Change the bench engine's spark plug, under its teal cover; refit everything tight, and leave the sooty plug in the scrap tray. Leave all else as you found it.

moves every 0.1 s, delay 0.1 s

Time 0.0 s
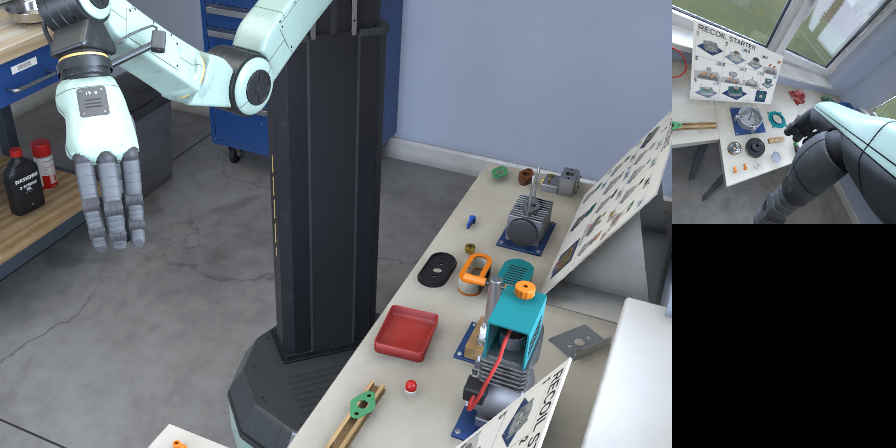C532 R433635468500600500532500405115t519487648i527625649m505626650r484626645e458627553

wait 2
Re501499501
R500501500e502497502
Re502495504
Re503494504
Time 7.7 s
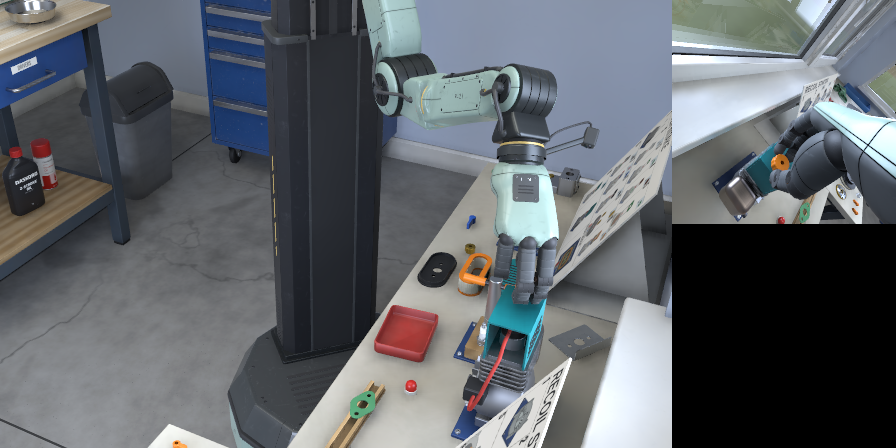C532 R565668475500600500491500400022t519537649i531578650m508578649r487548580e529639579

Rt501510497i499491498m500494498r500500496
hold
Rt501511497m500495498r500500496
Ri499493498
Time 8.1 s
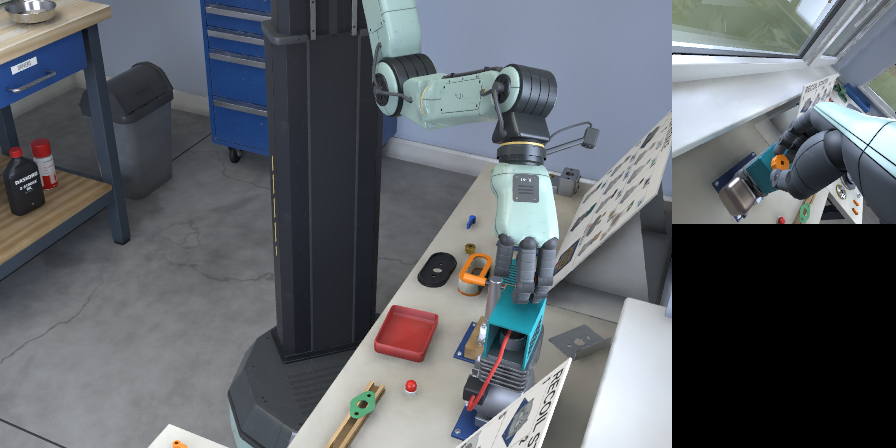C532 R565668474500600499491499400019t520537648i531576650m508576649r487549576e529639579

Rr500500497
Rt501514496i499491498m500494498r500501497
R500500501501497500500t502523492i498486496m499489496r500501497
R500499500501494500500t503528490i497484495m499487495r500501497
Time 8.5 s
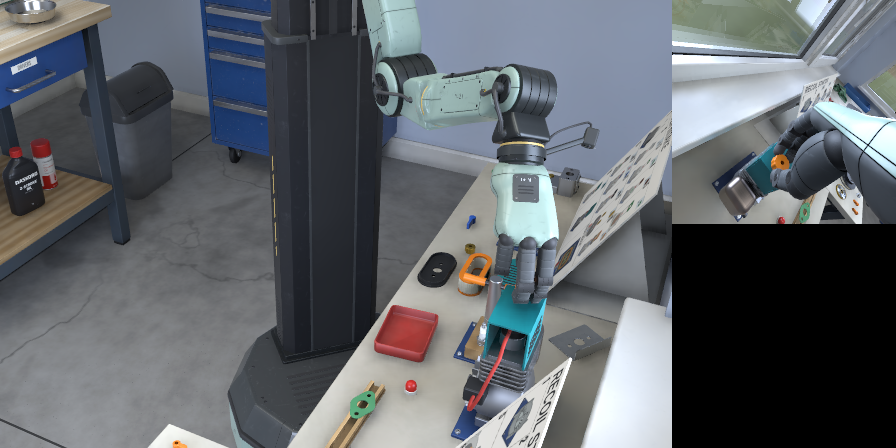C532 R565668474500600500493500400018t519538648i531576650m508576649r487549571e529639579

R500499500500493500500t504532487i497482493m499484493r500501497
R500499500500492500500t504531488m500486494
R500499501500490500500t503528490i498484495m500488495r500501498
R500499501500486499500i497485495r500501499
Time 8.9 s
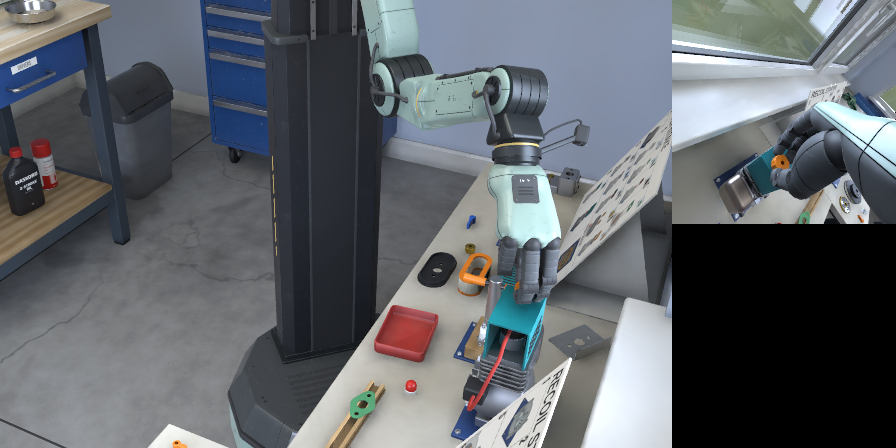C532 R565668474500600500506500400017t519538648i532574650m508575649r487551568e527639579

R500500500500483499500t504530488i497484494m499486494
R500500500500482500500i497484494r500501499
R500500500500481500500t504528490i497485495m499487495
R500500500500481500500
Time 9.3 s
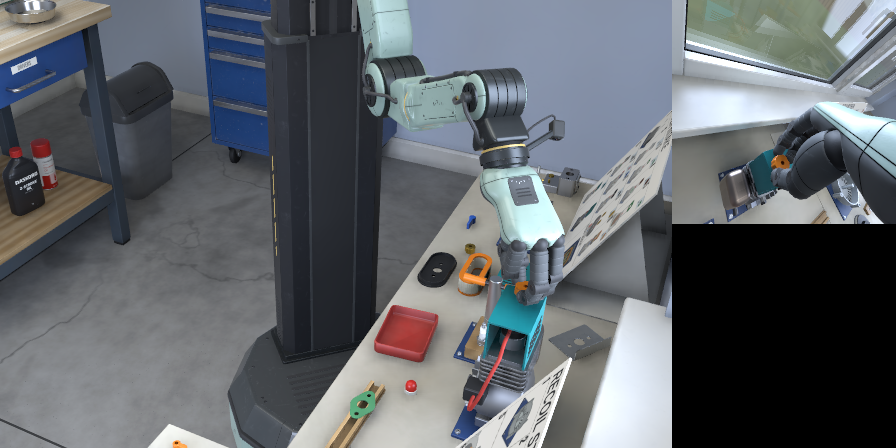C532 R565668474500600500533500406017t519539648i531574650m508575649r487552567e524639578

R499500500500481500500
R500500500500482500500t504528489
R500500500500485499500t504530488i497483494m500487494
R500500500501488499500t504529488i497484494
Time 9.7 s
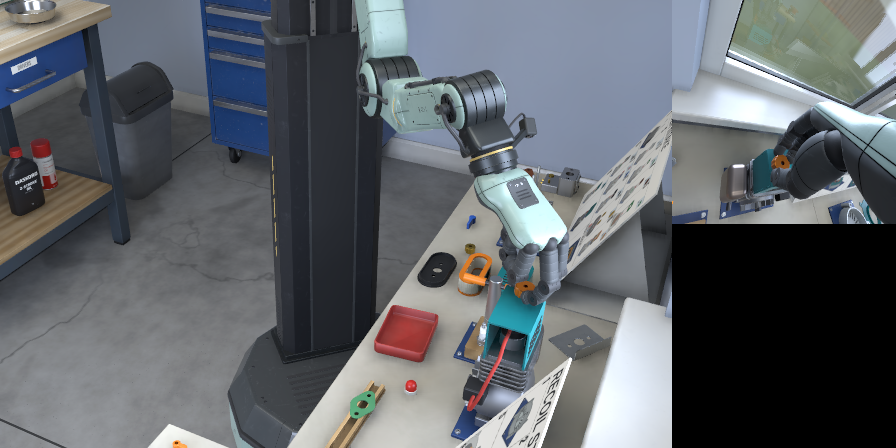C532 R565668474500600500555500416017t519538648i531575650m507575649r487552567e522638576

R500500500501493500500t504528489
hold
hold
R500500501500497500500t502522493i499488496m500491496
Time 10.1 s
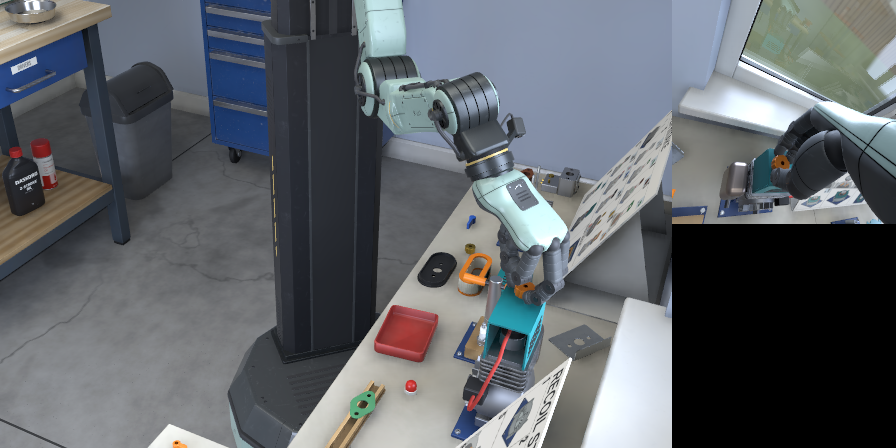C532 R565668474500600500562500422017t519538648i530575650m508575649r487552567e521637574

R500500501500494500500t501507498i500496499m500497499
R500500500500493500500t500499500i499500500m500499500
R500500500500493500500i499501500m500500499
R500500501500494500500t500499500m500501500
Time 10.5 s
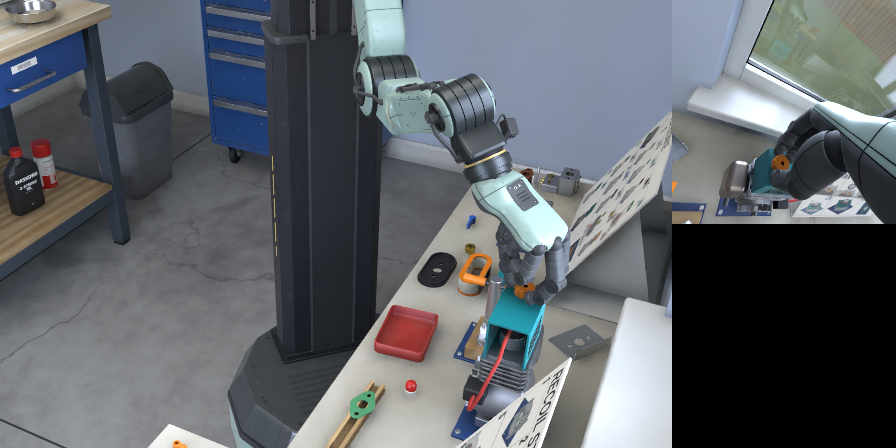C532 R565668474500600500570500428021t519536648i530577650m508576649r487552567e521637572

R500500501500494500500i500501500
R500500500500493500500t500498500i500503500m500503500
R501500499500493500500t500493500i500507500m500507500r500498504
R508500494t500488500i500510500m500512500r500497507
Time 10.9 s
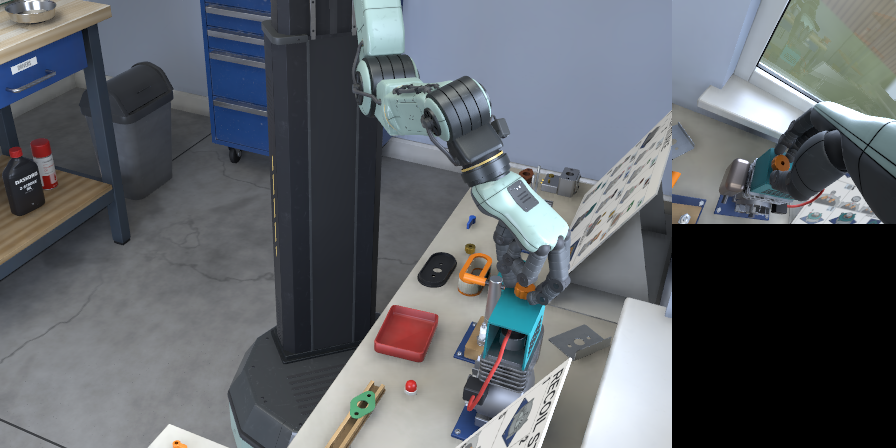C532 R565668474500600500577500436027t519534648i530580650m508580649r487551568e520635570

R513500488t500488500i500510500m500512500r500497508
R508499483500504500500t500489500i500510500m500510500r500499507
R501499479500507500500t500495500i500506500r500500506
R504499479500508500500t499501500r500500504
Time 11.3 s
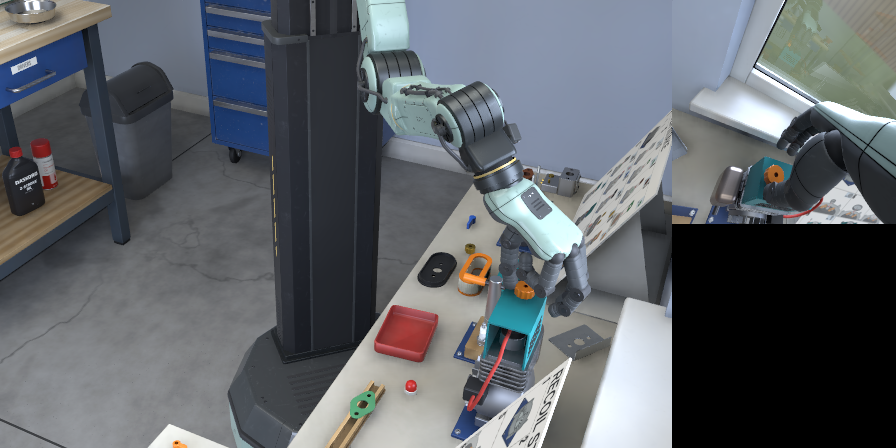C532 R568668468500600501574501432061t520512649i530592650m508593649r487549577e523631565

R510500482499509499500t499506500
R516500491499509500500t501510500
R520500501499509500500t505512500
R516499511499510500500t510512500m500499500
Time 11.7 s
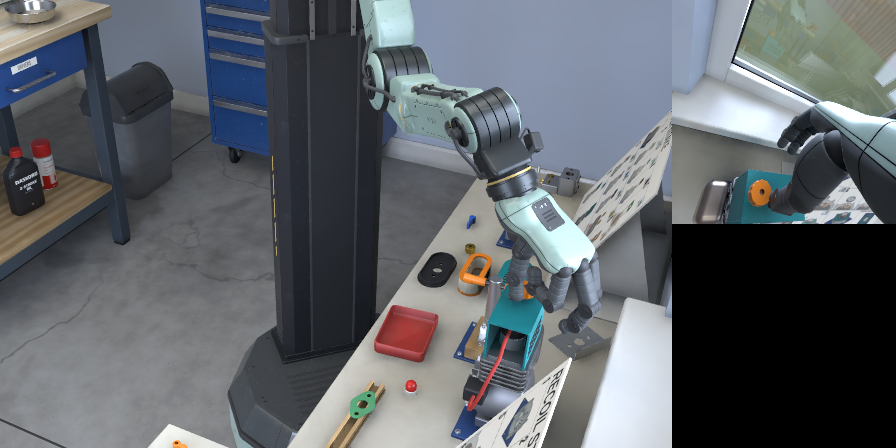C532 R573668463500600500564500424057t509517648i530593650m508594649r487548579e526630563

R509500520500510500500t514507501
R498501523500510500500t515498501
R485501517500510500500t509493501
R478500505500510499500t504494501
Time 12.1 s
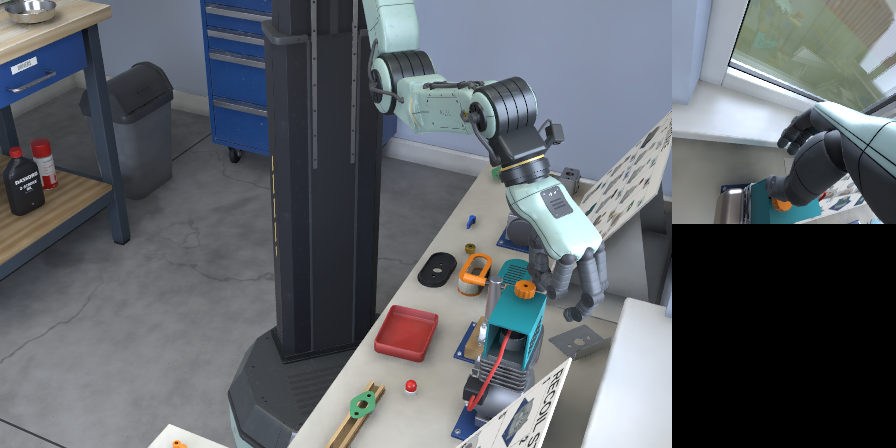C532 R573668471500600500553500415049t525525648i530593650m508593649r487548579e526635571

R478501495500509500500t497495501
R484502486500509501500t493496501
R490501480500509500500t489498500
R498500479500508500500t489505499
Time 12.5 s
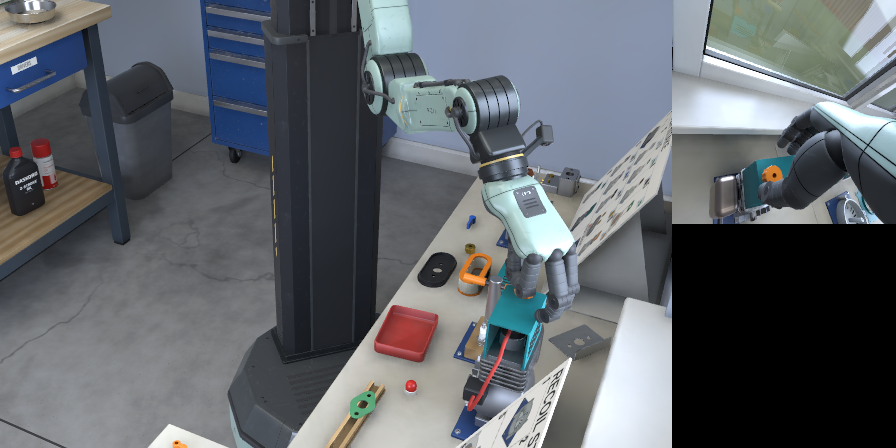C532 R566668467500600500540500409064t523510649i530593650m508593649r487548579e524635571

R507500480500508500500t493511499
R516500488499509500500t498512499
R519499499499509500500t504512500
R517499511499509500500t508508500
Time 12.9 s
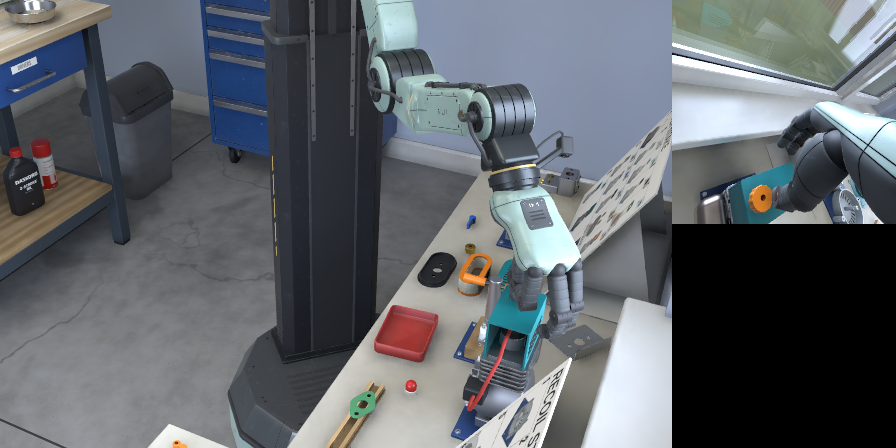C532 R569668461500600500528500404050t509523647i530593650m508593649r487548579e528632567

R510500519500509500500t511501501
R500502522500509500500t511493502
R488503518500509501500t507487502
R479503510501509501500t502484502
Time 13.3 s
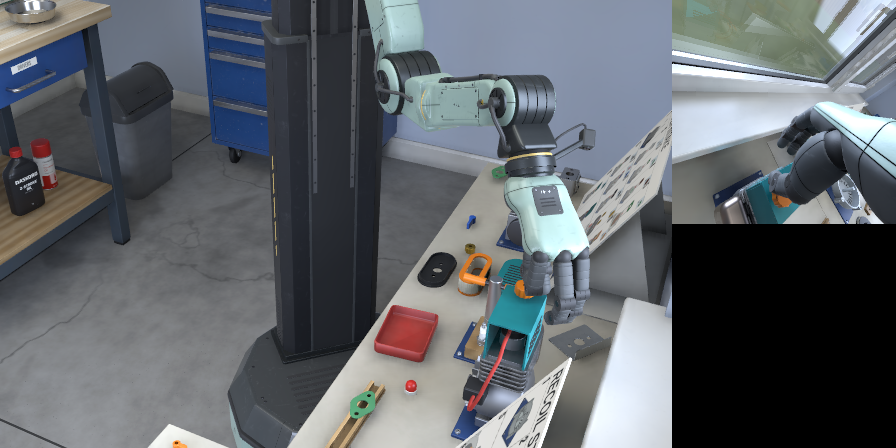C532 R570668468500600500515499401045t526529648i530593650m508593649r487548579e529636574

R476502501501509500500t497486501
R479501491500509500500t493490501
R485500483500509500500t492497500
R495500480500508501500t492503500
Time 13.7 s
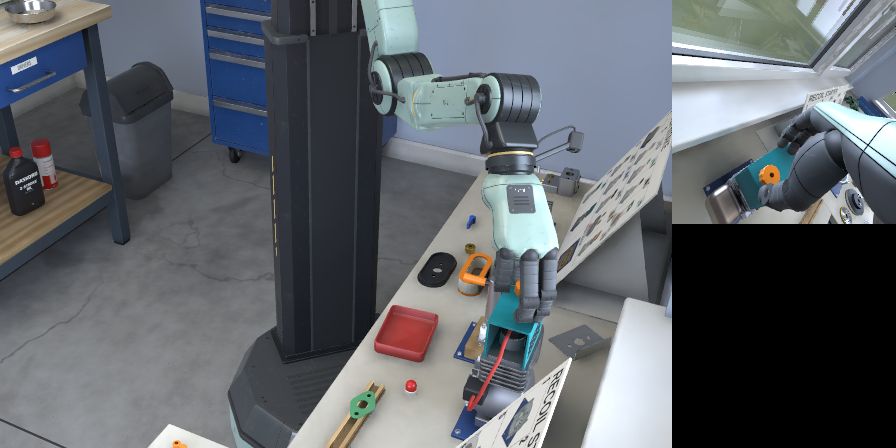C532 R562668467501600500503500400064t524510649i530593650m508593649r487548579e527637574

R506500481500508501500t495509500
R515499488499509500500t500512500
R519499496499509500500t507514501
R519500507500509500500t514511501
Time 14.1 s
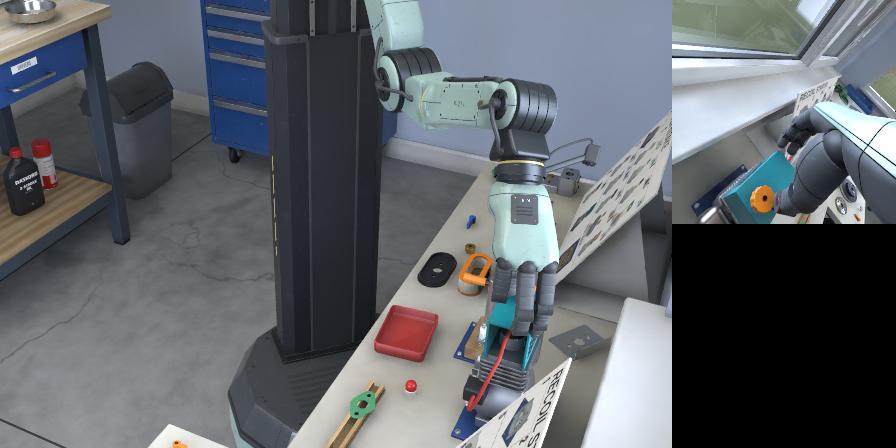C532 R564668461500600500488500401055t504519647i530593650m508593649r487548579e531632568

R517501517500509500500t518505502
R509502523500510500500t518494502
R496503524500510500500t513484503
R483503517500509500500t504480502
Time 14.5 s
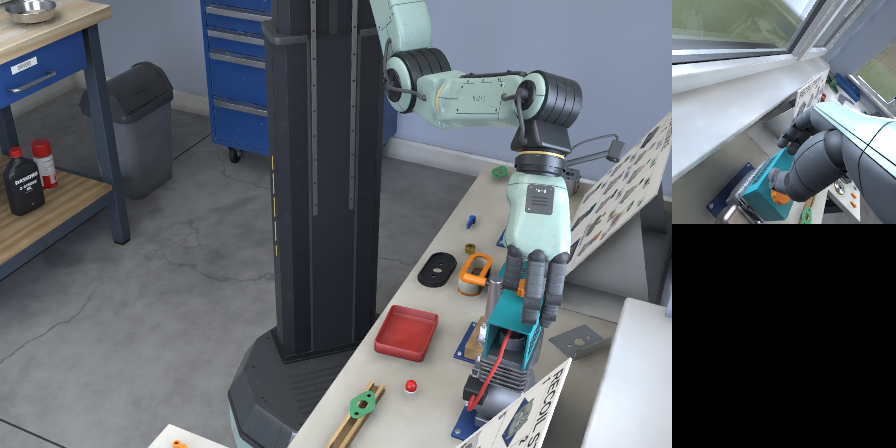C532 R567668468500600500475500403045t527529648i530593650m508593649r487548579e533634573

R475502505500509500500t499485501
R478501492501509500500t497491500
R484501484501509501500t495497500
R495500481500509501500t496504500
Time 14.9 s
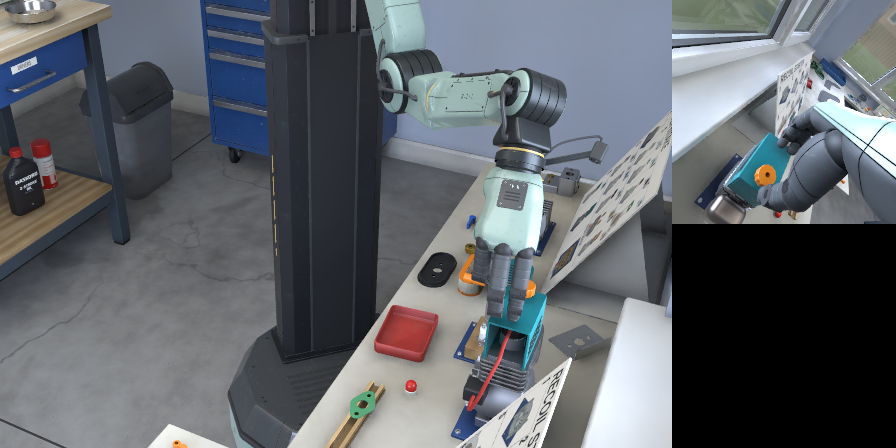C532 R558668468501600500464500407066t524508649i530593650m508593649r487548579e531635574

R505500482500509500500t499509500
R515500487500509500500t505511501
R522500495499509500500t511511501
R525502505499510500500t515506501
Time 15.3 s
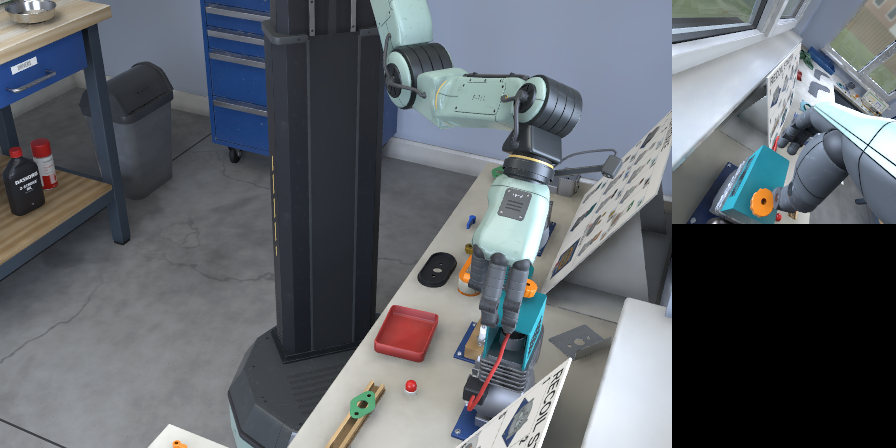C532 R559668462500600500451501413048t509525647i530593650m508593649r487548579e535629566

R525502515500510500500t517496502
R513503527500509501500t508490501
R499499530499508501500t501494501
R495499521500506500500t495497500
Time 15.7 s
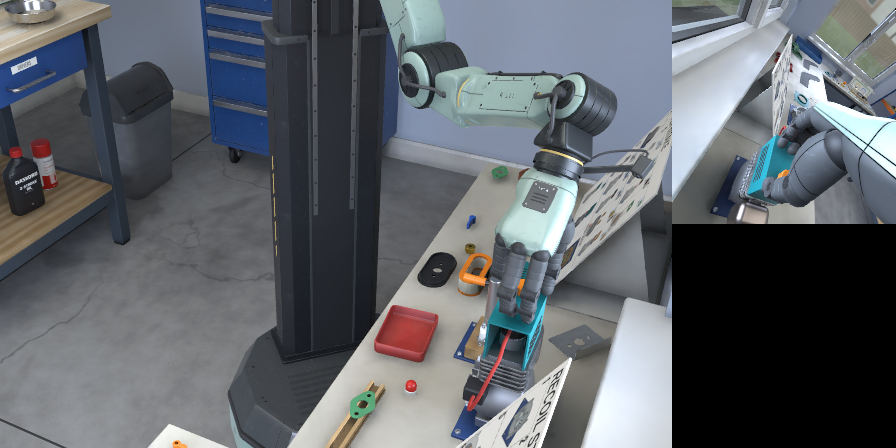C532 R566669470500600500441500420052t526521649i530593650m508593649r487548579e539630569

R499500511t494499500
R503501503
Rt498500500
R502499500
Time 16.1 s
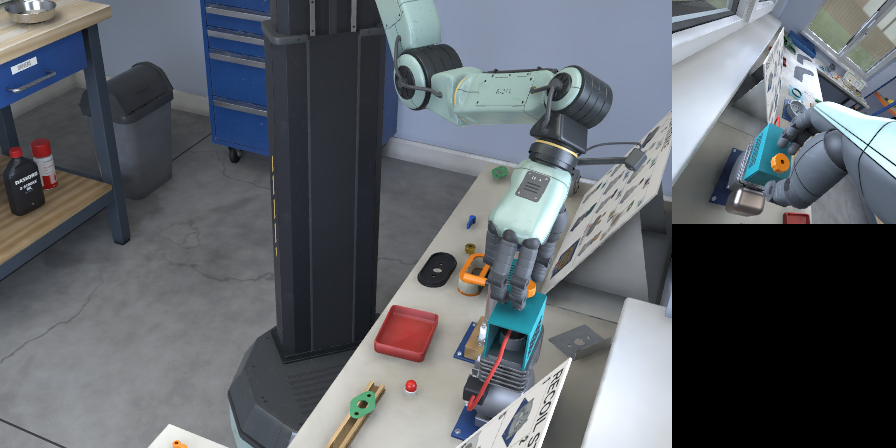C532 R566668474500600500437500422054t520520649i530593650m508593649r487548579e539632573

hold
hold
hold
Rt500504500i500496500m500497501
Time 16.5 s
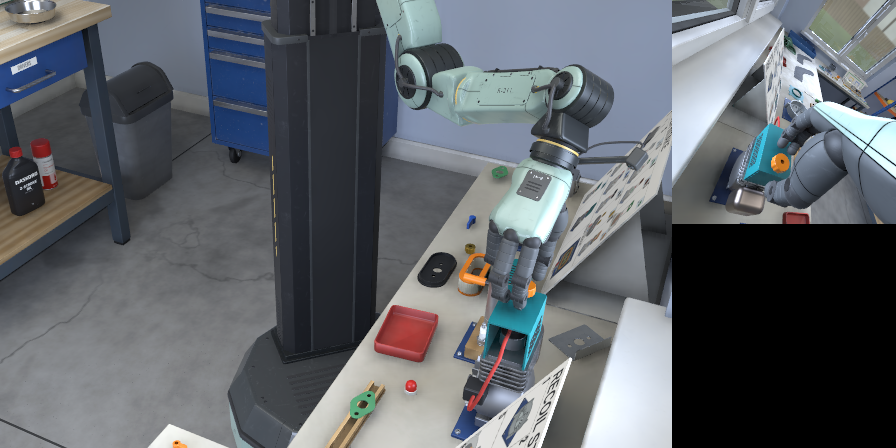C532 R565668474500600500438500422054t520519649i530593650m508593649r487548579e539632573

R500498500t500505500i500495500m500496501
Rt500505500i500495500m500495500
Rt500505500i500494500m501494500
Rt500504500i500494500m501494500
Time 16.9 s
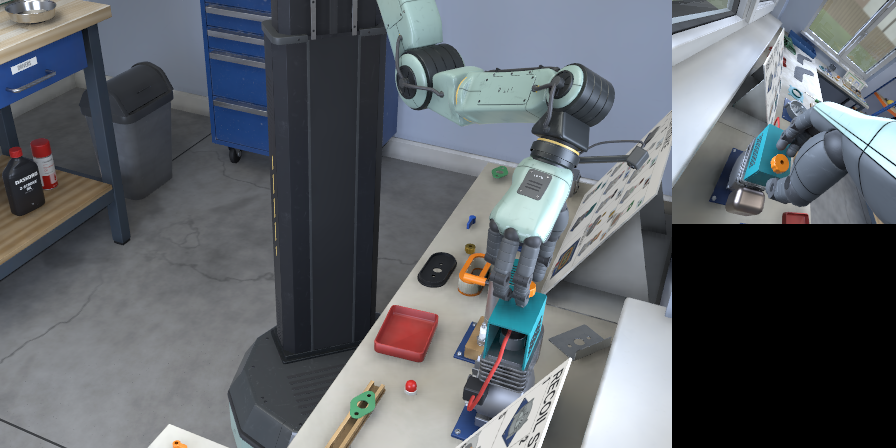C532 R565668475500600500438500422043t520525649i530587650m508587650r487548579e539632573

Rt499504500i500494500m500495500
Rt499505500i500494500m500494500
Rt500505500i500494500m500494500
R500500500t500505500i500494500m500494500
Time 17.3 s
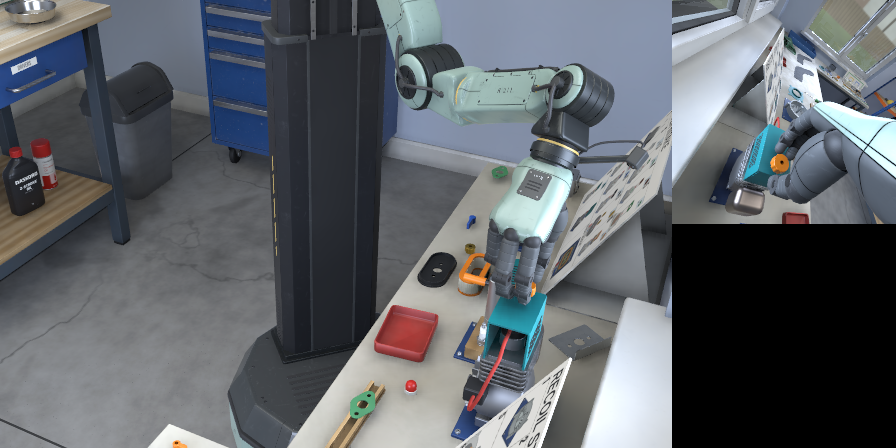C532 R566668474500600500438500422030t519530649i530579650m508580650r487548579e539632573

Rt500505500i500494500m500494500
Rt500505500i500499500m500494500
Rt500505499m500499499
Rt500501499i500497499m500498499
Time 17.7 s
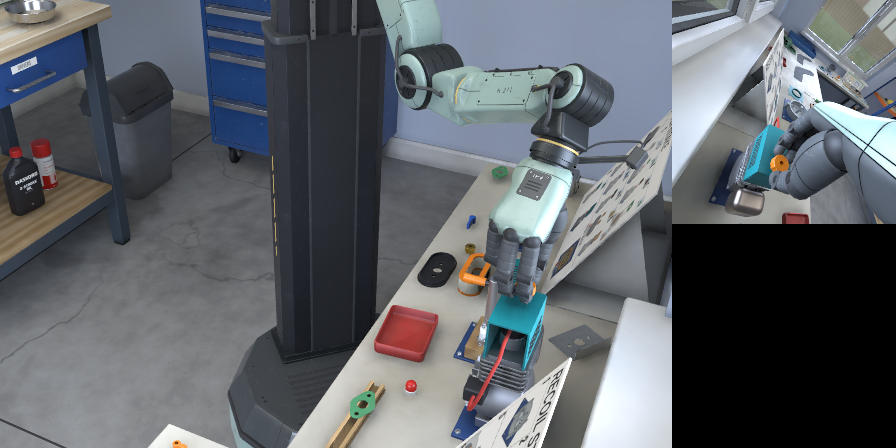C532 R565668474500600500438500422022t520535649i531577651m508575651r487548579e539632572

Rt500506498i500493498m500496498r500500499
Rt501511497i499491497m499492497r500500496
R500500500500499500500t501515496i499490497m499491497
R501499501500493500500r500500496
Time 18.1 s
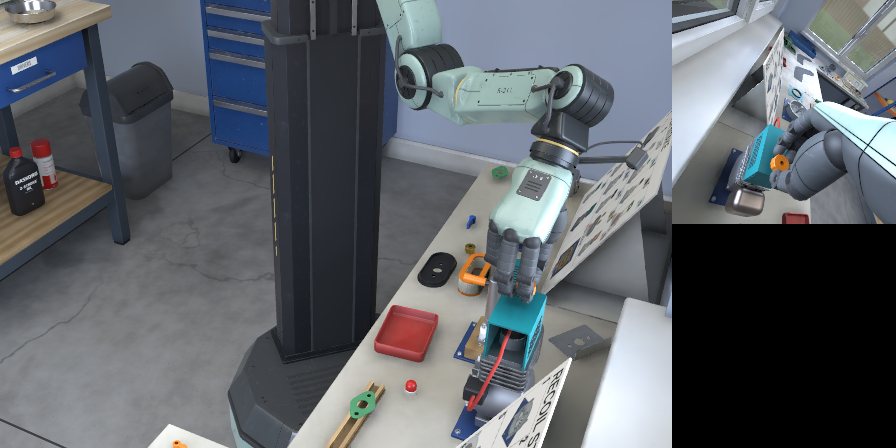C532 R565668474500600500438500421019t520536648i531574650m508574650r487549576e539632573

R501499501500486500500t501513497i499493498m500494498r500500497
R500500501500478500500t501510498r500500497
R500500501500472499500t501512497m500493497r500501497
R500499501500470499500t501514496i498492498m500492497r500501497
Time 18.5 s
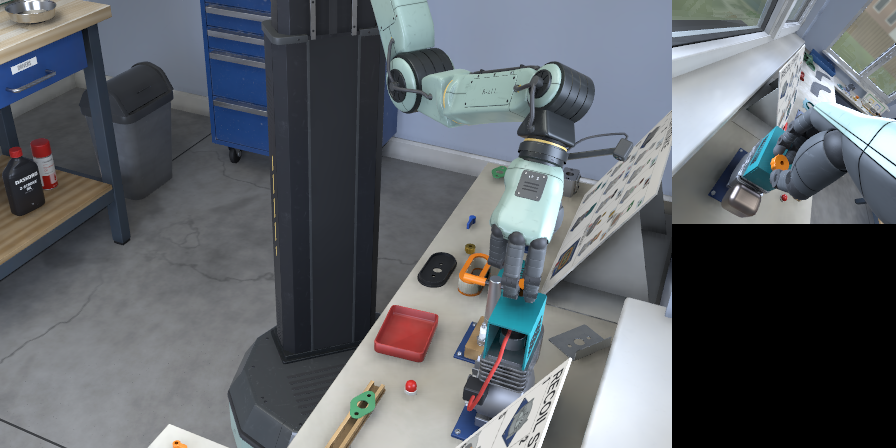C532 R565668474500600500466500406019t519537648i531575650m508574650r487549572e533636577

R500500501500469500500t502514496i498491498r500501497
R500500501500469500500r500501497
R500500501500469499500
R500500501500469499500
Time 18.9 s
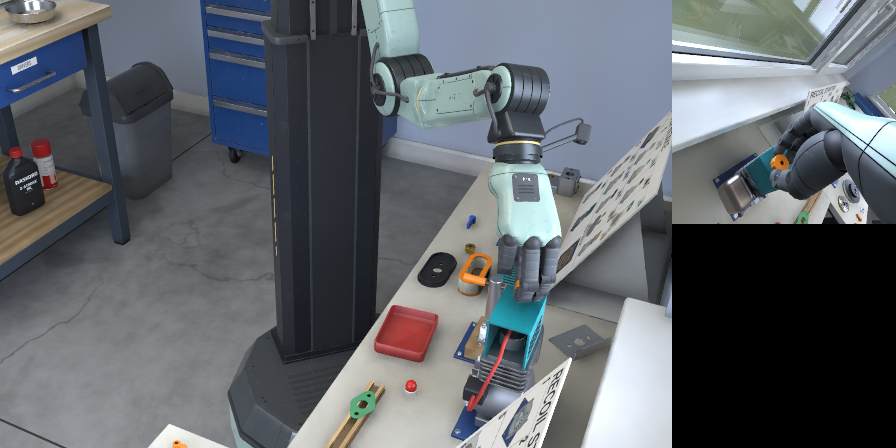C532 R565668474499600500513500401018t520537648i531575650m508574650r487550569e527639579

R500500501500469499500r500502499
R500500501500469499500
R500500501500469499500
R500499501500469499500
